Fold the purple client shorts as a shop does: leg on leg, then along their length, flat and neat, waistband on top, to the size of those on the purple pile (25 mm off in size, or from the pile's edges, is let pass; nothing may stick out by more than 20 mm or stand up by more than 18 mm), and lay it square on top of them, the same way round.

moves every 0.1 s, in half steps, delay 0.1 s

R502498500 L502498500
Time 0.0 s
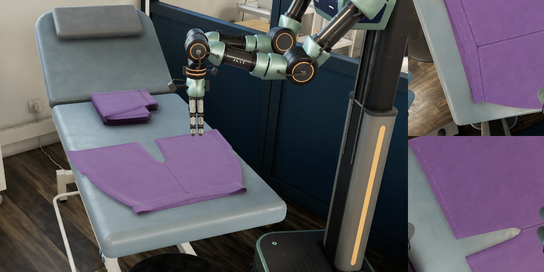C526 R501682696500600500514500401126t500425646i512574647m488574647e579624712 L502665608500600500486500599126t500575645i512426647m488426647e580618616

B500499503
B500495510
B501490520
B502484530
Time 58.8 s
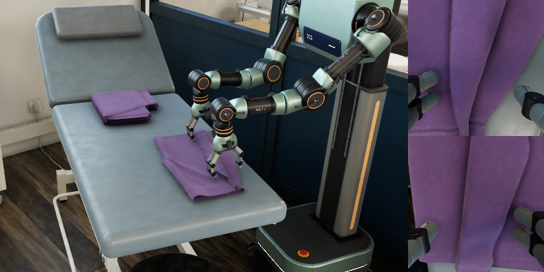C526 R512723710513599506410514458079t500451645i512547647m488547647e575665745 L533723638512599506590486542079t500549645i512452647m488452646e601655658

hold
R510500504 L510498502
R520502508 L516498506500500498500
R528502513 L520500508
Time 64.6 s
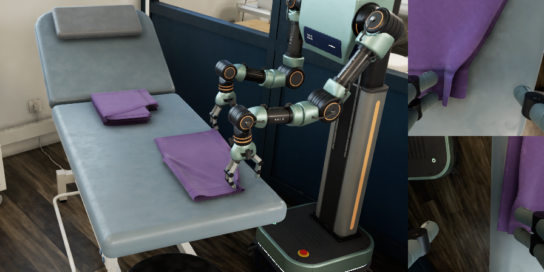C526 R535721734507600502410507458080t500451645i512548647m488548647e603676765 L548723622513599507590486542080t500549645i512452647m488452646e614663650

R504506502 L514496506
R504504502 L514498506
R504504502 L514498506
R504504500 L514500506
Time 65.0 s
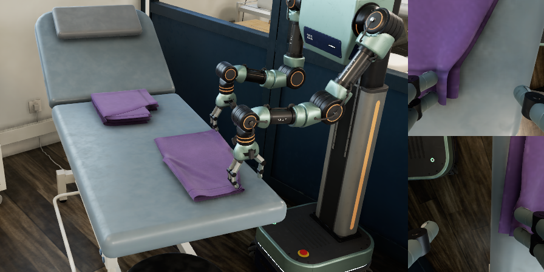C526 R535722734506600502410506458080t500451645i512548647m488548647e604676765 L550723623513599506590486542080t500549645i512452647m488452646e616664651

R504506500 L514498506
R504506502 L514500506
R502504502 L512500506
R502502502 L508500504
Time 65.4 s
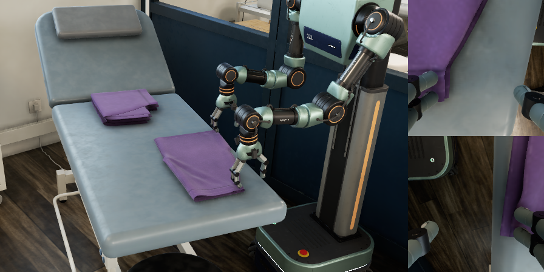C526 R536724734506600502410506458080t500451645i512548647m488548647e604676765 L553723625513599506590486542080t500549645i512452647m488452646e618666653

L504498502
hold
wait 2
R502500500 L502500500
R502502500 L502502500
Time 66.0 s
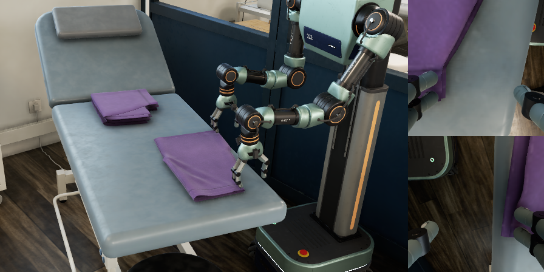C526 R536724734506600502410506458080t500451645i512548647m488548647e604676765 L554723625513599507590486542080t500549645i512452647m488452646e619666653

R502504500 L502504500
R502504502 L502504500
R502504502 L502504502
L502502502
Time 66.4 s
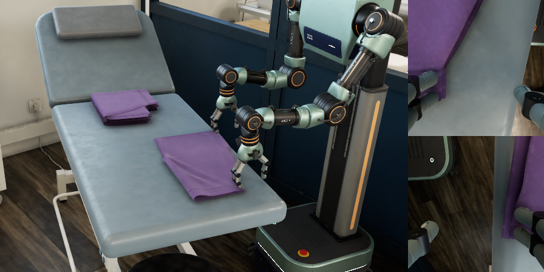C526 R536725734506600502410506458080t500451645i512548647m488548647e605676765 L554724625513599507590486542080t500549645i512452647m488452646e619666653

R502502500 L504502502
R502504500 L504502500
R502504500 L502502500
R502504500 L502502502
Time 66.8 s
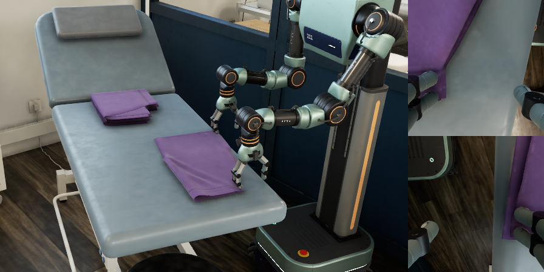C526 R536726734506600502410506458080t500451645i512548647m488548647e605676766 L554725625513599506590486542080t500549645i512452647m488452646e619667653

L502502502
hold
Lm500501501
Ri500501500
L502502502
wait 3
L502504502
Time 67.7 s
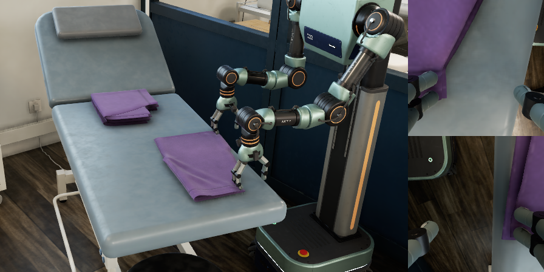C526 R536726734505600502409505458080t500451645i512548647m488548646e605676766 L554725625512599506590487542080t500549645i512452647m488452647e620667653

hold
L502502502
hold
Li500499500
hold
hold
Lm500500499
hold
R502504502
hold
R502502502i500502499
Lm500501501
hold
Ri500501500
hold
hold
Ri500500501 Li500499501
hold
hold
Rm500499501
Li500499500
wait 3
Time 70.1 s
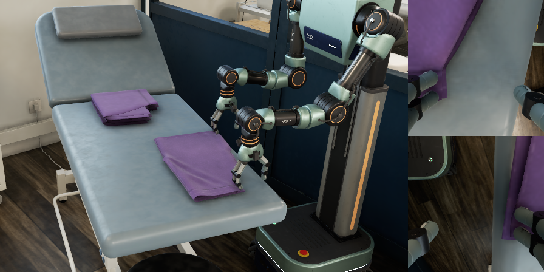C526 R536726734505600502410505458080t500451645i512548647m488548647e605676766 L554725625512599506590487542080t500549645i512452646m488452647e620667653

hold
hold
hold
hold
hold
Rm500499500 Li500498499
hold
hold
hold
hold
hold
hold
Li500499501
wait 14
Lm500500501
Ri500500499
hold
hold
Lm500500499
hold
Ri500501501 Li500499500
hold
hold
hold
hold
Lm500500501
hold
hold
Rm500499500
hold
hold
hold
hold
hold
hold
hold
hold
Lm500501500
hold
hold
hold
hold
hold
Ri500500501
Ri500500501m500498501
Ri500500499
Ri500500499
hold
hold
hold
Lm500500499
hold
Rm500499500
hold
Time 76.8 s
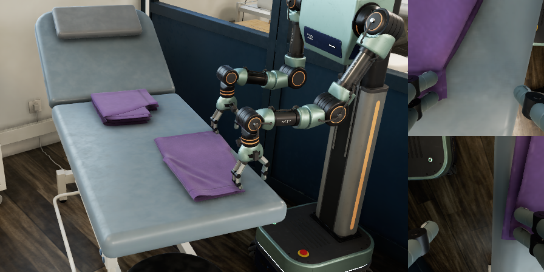C526 R536726734505600502410505458080t500451645i512548647m488548647e605676766 L554725625512599506590486542080t500549645i512452647m488452646e620667653

Ri500501501 Lm500500501
hold
hold
hold
hold
hold
Ri500501500
hold
hold
hold
Lm500501501
hold
Ri500501499
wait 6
Rm500498500
Ri500501501m500498501 Lm500500499
hold
hold
hold
R502500500e496490498 L502498500e498490498
R502488500e496480498 L502488500e498478498
R502472500m500498500e496466500 L502472502m500500501e498464500
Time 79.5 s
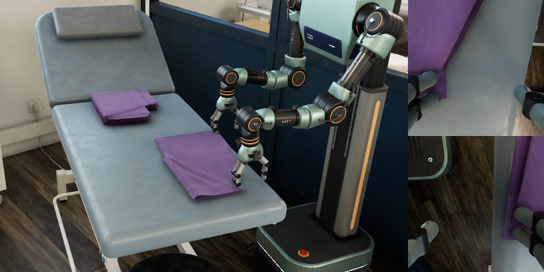C526 R536726734505600502410505458080t500451645i512548647m488548647e605675766 L554725625512599506590486542080t500549645i512452647m488452646e620666653

R502454502i500500499e496458500 L502454502e498456500
R502440502m500501499e496454498 L502440502e498452500
R502444502e496456498 L502442500i500501500e498454500
R502452500e496456498 L502452500e498456500
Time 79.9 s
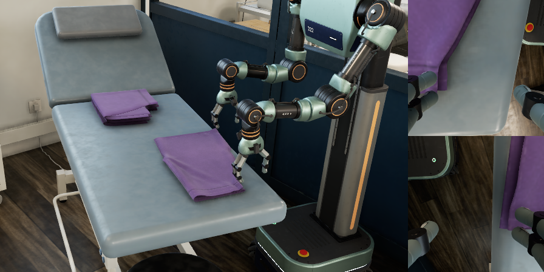C526 R536718734506600502410506458079t500451645i512548646m488546647e605667766 L554717625513599506590486542080t500549645i512451647m488452647e620658653

R502456500m500501500e496456498 L500456500e498456500
R500458500e496456498 L502458500e498456500
R500456500e496456498 L502456500e498454500
R502458500e498456500 L502458500e498454500
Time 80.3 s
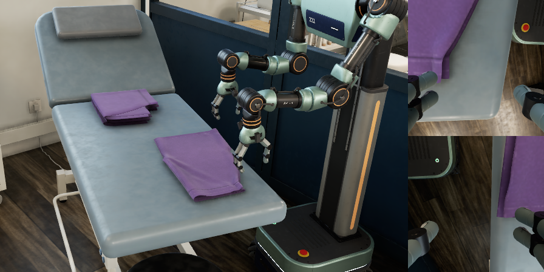C526 R536708734506600502410506458080t500451645i512548646m488548647e605658766 L554707625513599506590486542080t500549645i512452647m488452647e619649653

R502466500e498456500 L502464502e498454500
R502482502e498468500 L502480502e498468500
R502494502
hold
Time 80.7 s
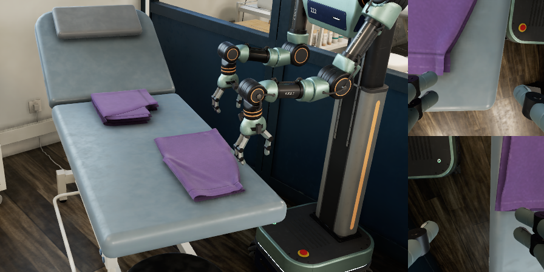C526 R536702734506600502410506458080t500451645i512548646m488548647e605650766 L554700625513599506590486542080t500549645i512452647m488452647e620641653

hold
R502496500
L502496500
B501501504
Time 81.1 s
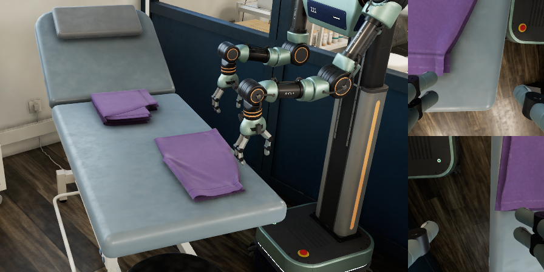C526 R536702734506600502410506458080t500451645i512548646m488548647e605650766 L554701625513599507590486542080t500549645i512452647m488452647e620641653

B504502514
B508504529
B512505542
B515507554
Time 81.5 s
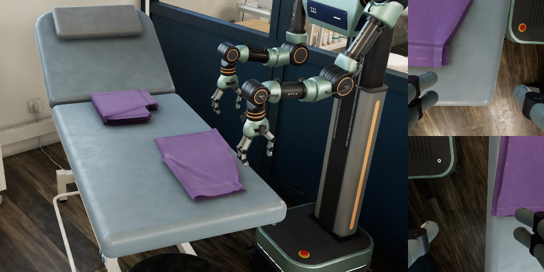C526 R535702729506600502411506454080t500451645i512548646m488548647e602650763 L557700621512599507588486545080t500549645i512452647m488452647e621641651

B518509564
B519510572
B521511579
B521511579
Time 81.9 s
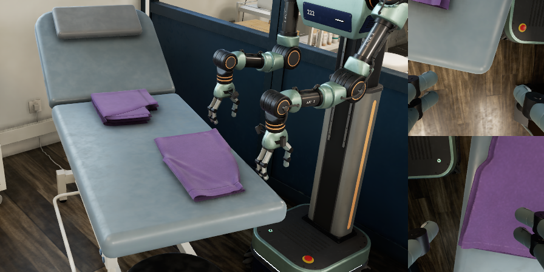C526 R531702703505600503421506440080t500451645i512548646m488548647e592650749 L572700600511599509579486560080t500549645i512452647m488452647e630641642

B522512580
B521511577
B519510572
R502498502500500500500 B517509565
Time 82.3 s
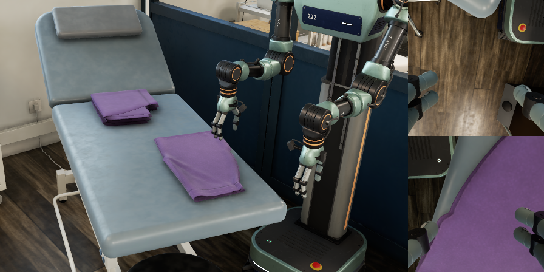C526 R533702670504600505436506424080t500451645i512548646m488548647e582650728 L596701579509599511564486576080t500549645i512452647m488452647e643641632

B515508555
B512506544
B508504530
B504502516
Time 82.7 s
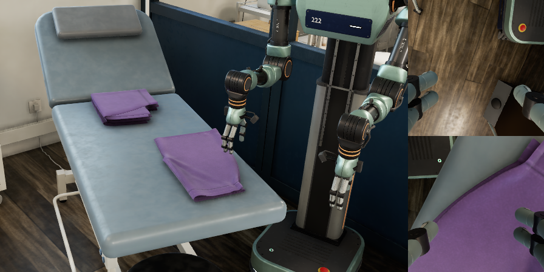C526 R540702647504600506449507414080t500451645i512548646m488548647e579650712 L616701567507599513550486585080t500549645i512452647m488452647e655641627

hold
hold
hold
hold
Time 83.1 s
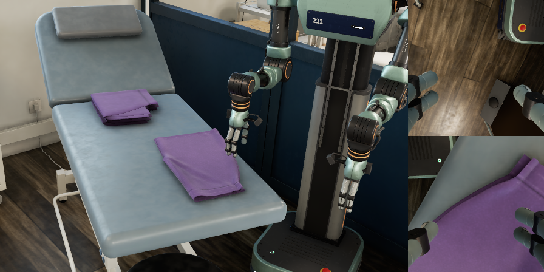C526 R541702643503600506452507413080t500451645i512548646m488548647e579650709 L620700565506599513548486587080t500549645i512452647m488452647e657641627

hold
hold
hold
hold
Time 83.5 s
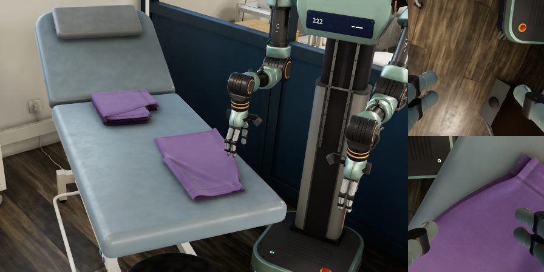C526 R541702643503600506452507413080t500451645i512548646m488548647e578650709 L620701565507599513548486586080t500549645i512452647m488452647e656641627

R494504488500488500500t500505500i500494500m500495500
R489512474500476500500t500512500i500487500m500488500
R485514464500470500500i500487500m500488500
R485514466500470500500t500509500i500488500m500488500
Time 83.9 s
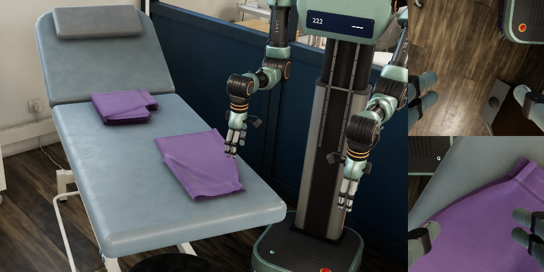C526 R540703641503600506458507409071t500456645i512543646m488544647e577650706 L620700566506599513548486587080t500549645i512452647m488452647e656641627

R485514466500470500500t500511500i500490500m500489500
R487514470500472502500t500508499i500494500m500494499
R487514468500470502500t500502500i500498500m500498500
R487514468500470500500t500504500i500497500m500496500
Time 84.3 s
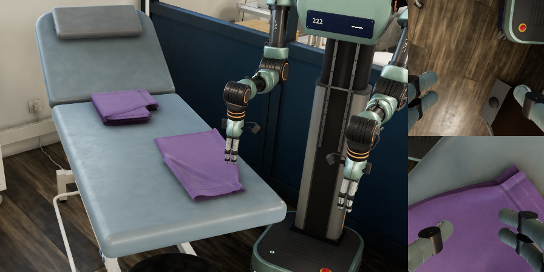C526 R537706633502600507478507403045t500469645i512531646m488531646e574649699 L620700565507599513548486587080t500549645i512452647m488452647e656641627

R485512466500470500500t500514497i500489498m500488498
R485514466500470500500t500503500i500498500m500497500
R485514466500470500500t500498501m500501501
R487514468500472500500i500504501m500505501
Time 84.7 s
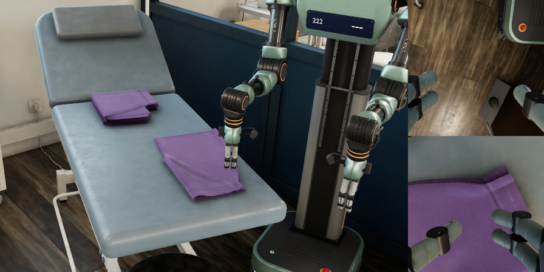C526 R534710626500600508499508400029t500477644i512524645m488523645e571647692 L620700565507599513548486587080t500549645i512452647m488452647e656641627

R487514468500472500500
R487514468500470502500
R485514468500470502500t500499500
R487514468500470500500
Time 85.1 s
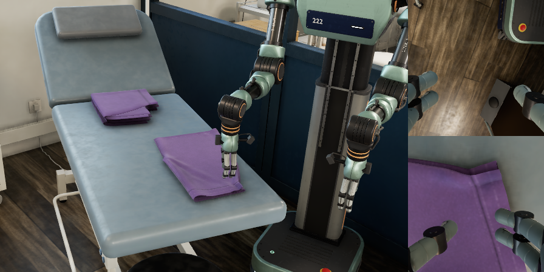C526 R531713619498600508520508402039t500472646i512528646m488528647e567644685 L620700565507599513548486587080t500549645i512452647m488452647e656641627

R485514468500470500500
R487512470500472500500
R492506482500482500500
R498500494
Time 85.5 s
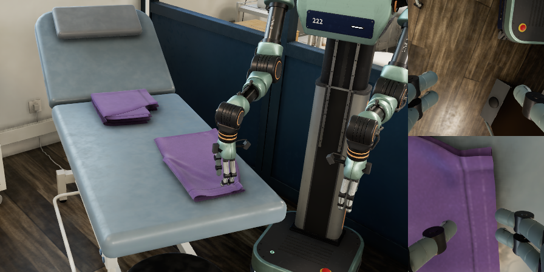C526 R527716613497600508539509409040t500471646i512528646m488528647e564641678 L620700565507599513548486587080t500549645i512452647m488452647e656641627

hold
R502498502
hold
R500500500
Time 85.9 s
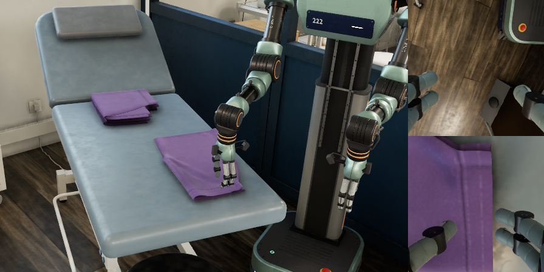C526 R527717612496600508542509410040t500471646i512528646m488528647e563640677 L620700565506599513548486587080t500549645i512452647m488452647e656641627

R500514500498500500500
R500528498
R500538498496500500500
R498534498
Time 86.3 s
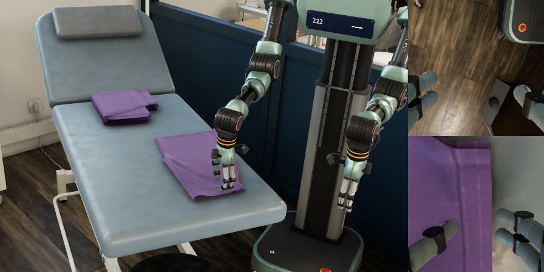C526 R527721611497600507542508410040t500471646i512528646m488528647e562640676 L620700565506599513548486587080t500549645i512452647m488452647e656641627

R498520500
R500506500
hold
hold
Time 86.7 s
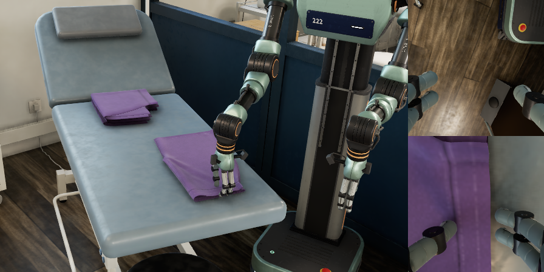C526 R527725610497600506542507410040t500471646i512528646m488528647e561638675 L620700565507599513548486587080t500549645i512452647m488452647e656641627

hold
R502500502
R502504502
R500506502500502498500
R500504502
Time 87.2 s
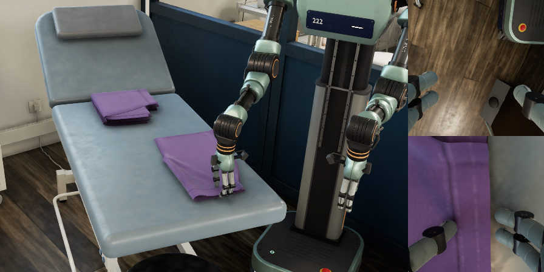C526 R527726610497600506542507410040t500471646i512528646m488528647e561638674 L620700565507599513548486587080t500549645i512452647m488452647e656641627

R500504502
R502504504
R502506504
R502506504
